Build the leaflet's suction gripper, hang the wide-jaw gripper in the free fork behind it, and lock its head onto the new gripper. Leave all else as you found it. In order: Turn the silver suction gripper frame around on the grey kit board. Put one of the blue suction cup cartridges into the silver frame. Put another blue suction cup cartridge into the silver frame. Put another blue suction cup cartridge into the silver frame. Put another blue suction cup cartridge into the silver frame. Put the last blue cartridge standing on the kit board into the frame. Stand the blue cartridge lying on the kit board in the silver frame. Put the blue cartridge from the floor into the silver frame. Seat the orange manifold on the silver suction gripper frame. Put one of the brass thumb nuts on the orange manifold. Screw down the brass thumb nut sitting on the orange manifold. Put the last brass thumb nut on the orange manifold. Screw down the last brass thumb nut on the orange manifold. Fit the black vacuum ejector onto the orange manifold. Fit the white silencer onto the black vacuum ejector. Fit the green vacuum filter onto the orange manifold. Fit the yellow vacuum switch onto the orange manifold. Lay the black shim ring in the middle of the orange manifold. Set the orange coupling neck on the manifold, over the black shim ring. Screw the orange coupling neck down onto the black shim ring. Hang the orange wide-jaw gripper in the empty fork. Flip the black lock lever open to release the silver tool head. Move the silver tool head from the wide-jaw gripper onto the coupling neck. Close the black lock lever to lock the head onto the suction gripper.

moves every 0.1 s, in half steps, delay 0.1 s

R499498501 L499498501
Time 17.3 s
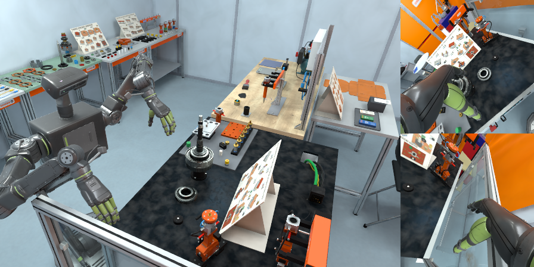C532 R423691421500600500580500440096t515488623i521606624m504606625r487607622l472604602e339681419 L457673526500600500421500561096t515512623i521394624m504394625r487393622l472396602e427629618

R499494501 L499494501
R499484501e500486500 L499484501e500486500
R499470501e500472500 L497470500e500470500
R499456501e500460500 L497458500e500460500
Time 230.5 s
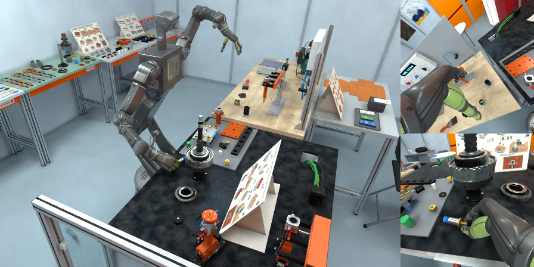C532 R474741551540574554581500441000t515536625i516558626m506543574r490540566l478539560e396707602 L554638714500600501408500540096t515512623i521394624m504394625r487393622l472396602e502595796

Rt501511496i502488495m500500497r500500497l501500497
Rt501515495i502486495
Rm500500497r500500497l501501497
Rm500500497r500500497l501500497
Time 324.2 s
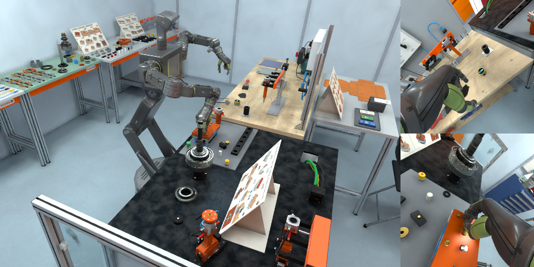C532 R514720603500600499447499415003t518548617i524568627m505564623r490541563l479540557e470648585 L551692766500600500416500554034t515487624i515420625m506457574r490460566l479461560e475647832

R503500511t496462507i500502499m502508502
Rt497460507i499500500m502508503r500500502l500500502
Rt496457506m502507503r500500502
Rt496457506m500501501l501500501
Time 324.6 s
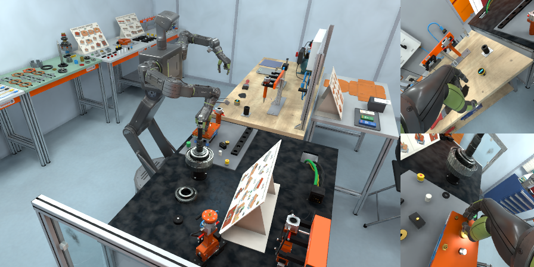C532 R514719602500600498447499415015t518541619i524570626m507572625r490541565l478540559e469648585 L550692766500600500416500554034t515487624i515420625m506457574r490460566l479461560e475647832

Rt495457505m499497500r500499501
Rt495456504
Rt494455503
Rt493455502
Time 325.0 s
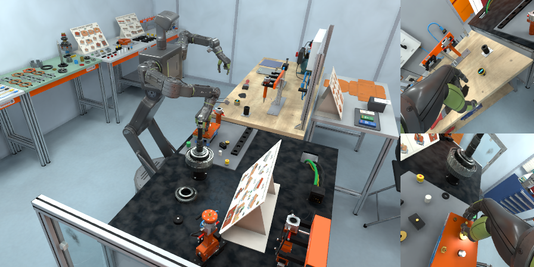C532 R514719602500600498447499415018t519537621i524570626m506571626r490540566l479539559e469648585 L550692766500600500416500554034t515487624i515420625m506457574r490460566l479461560e475647832

hold
Rt491457501
Rt490458501
Rt489458501
Rt489459500
R501510524t488460500
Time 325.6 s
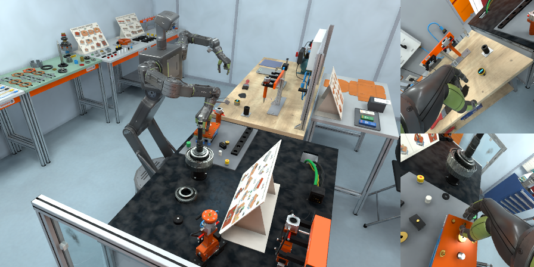C532 R514719601501600498446499416023t519532623i524570626m506570626r490540566l479539559e469647585 L550692766500600500416500554034t515487624i515420625m506457574r490460566l479461560e475647832

R500508523504496501500t488461500e510494507
R498500521t487461500e506480506
R500492520t487463500e507480507
R500480520e506482506
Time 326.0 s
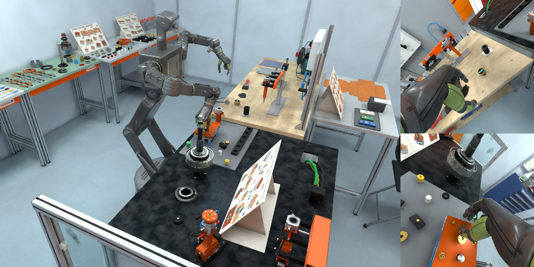C532 R514718602501600500447500415030t517525625i524570626m506570626r490540566l479539559e469645585 L551692766500600500416500554034t515487624i515420625m506457574r490460566l479461560e475648832

R501470516t490475498e504472507
R501466513t493485498e503462509
R500468506t504515501
R499480501t508524501
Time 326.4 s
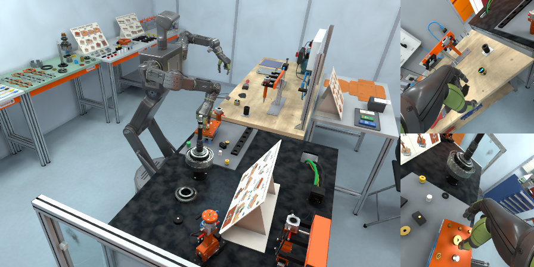C532 R515712605501600500448500415056t506499624i524570626m506570626r490540566l479539559e470639586 L551692767500600500416500554034t515487624i515420625m506457574r490460566l479461560e475648832

R499494499t508521500
Rt504512499
hold
hold
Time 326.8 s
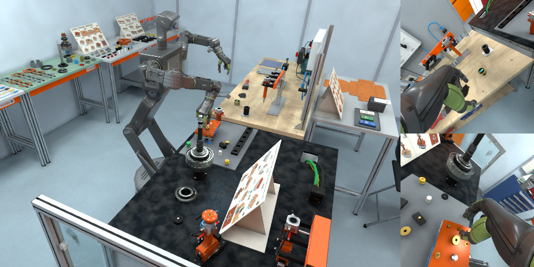C532 R515711605500600500448500415032t514523624i524570626m506570626r490540566l479539559e470638587 L551692767500600500416500554034t515487624i515420625m506457574r490460566l479461560e475648832

hold
hold
R496498499500498500500
R497498500500484500500
R499496501500466500500
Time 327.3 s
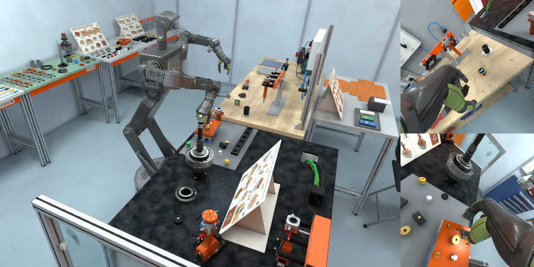C532 R515711605500600500450500414031t515524624i524570626m506570626r490540566l479539559e470638587 L551692767500600500416500554034t515487624i515420625m506457574r490460566l479461560e475648832

R499494504500446500500
R500494508501432499500e473486487
R500496508501424499500
R500498508500424500500
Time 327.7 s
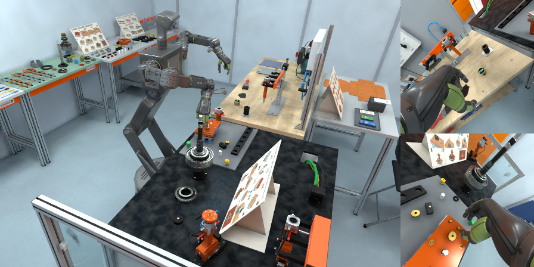C532 R515710606500600500490500400031t515524624i524570626m506570626r490540566l479539559e466636585 L551692767500600500416500554034t515487624i515420625m506457574r490460566l479461560e475647832

R500500508501424501500e455494480
R501498510501424501500
R500498511501424499500
R498498510501424499500
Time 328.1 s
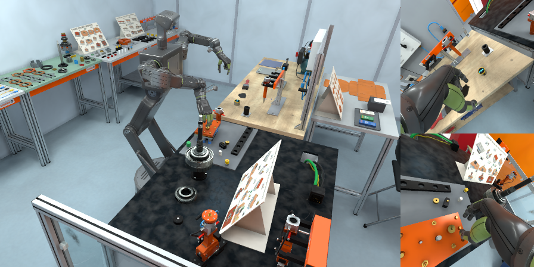C532 R516710609499600500546500411031t515524624i524570626m506570626r490540566l479539559e456634580 L551692767500600500416500554034t515487624i515420625m506457574r490460566l479461560e475647832

R500498508501424499500e423522472
R500498508501422499500
R498500510501422501500
R501500510501424501500e439526486
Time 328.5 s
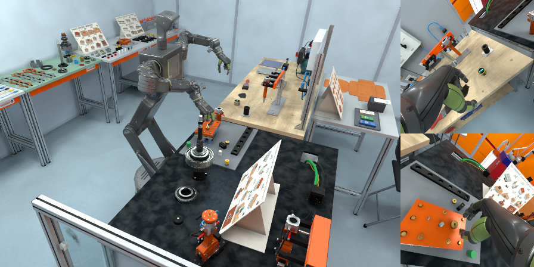C532 R516710611500600500583500445031t515524624i524570626m506570626r490540566l479539559e440638575 L551692767500600500416500554034t515487624i515420625m506457574r490460566l479461560e475648832

R503500509501424499500
R501500507501424499500
R501500507503428500500
R501502510503432500500
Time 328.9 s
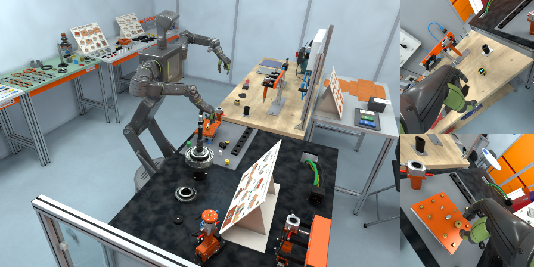C532 R517710613500600499600500506031t515524624i524570626m506570626r490540566l479539559e430642573 L551692767500600500416500554034t515487624i515420625m506457574r490460566l479461560e475647832

R501504507501444499500
R500508503501460499500e501512499
R500506500501478499500e501516499
R499502499500492500500
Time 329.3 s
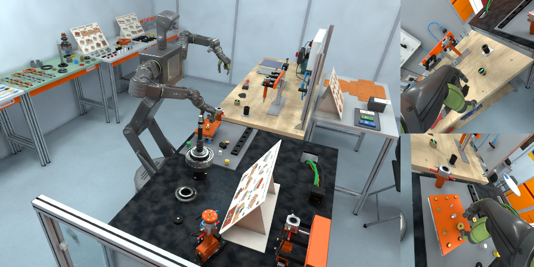C532 R517712614500600500591500541031t515524624i524570626m506570626r490540566l479539559e429643573 L551692767500600500416500554034t515487624i515420625m506457574r490460566l479461560e475647832

hold
hold
hold
R500516497
R502532493t500499500i500499499m500499499
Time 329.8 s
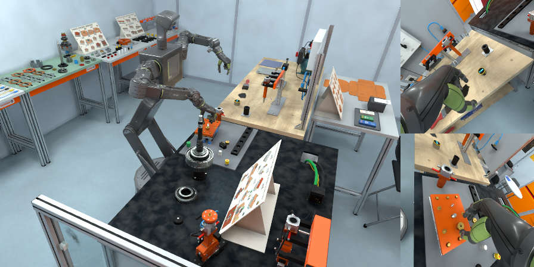C532 R517712614500600500591500542031t515524624i524570626m506570626r490540566l479539559e429644573 L551692767500600500416500554034t515487624i515420625m506457574r490460566l479461560e475647832

R499534493t501507499i500495499m500495499r500500499l500500499
R499526496t500501500i500499500m500498500r500501500l500499500
R499522499t501510498i499495499m500495498r500500499l500500499
R499520501t500498500i500502500m500501500r500500501l500500501
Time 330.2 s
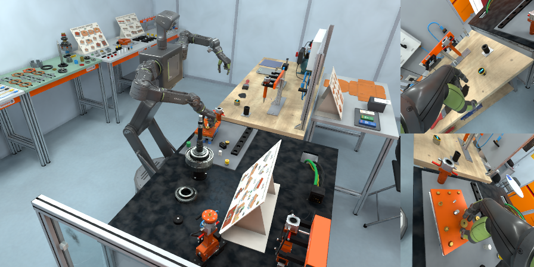C532 R518719613500600500591500542025t515527624i524567625m506567625r490540566l479539559e431646573 L551692766500600500416500554034t515487624i515420625m506457574r490460566l479461560e475647832

R497512500t500497501
hold
hold
Rt500505500i500497500m500496500
Rt500506500
